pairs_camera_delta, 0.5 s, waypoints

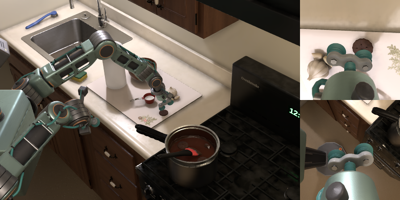R -208 80 1525, 8 22 97, 98 -19 -3, 40. L 79 26 2183, 33 64 69, -85 52 -8, 0. Camera 1443, -7 -78 -63

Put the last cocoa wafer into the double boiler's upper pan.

R: position x=-1 y=+0 z=+0 | L: position x=+11 y=+26 z=+25 rotation rx=-0.1 ry=-0.2 rz=+0.4
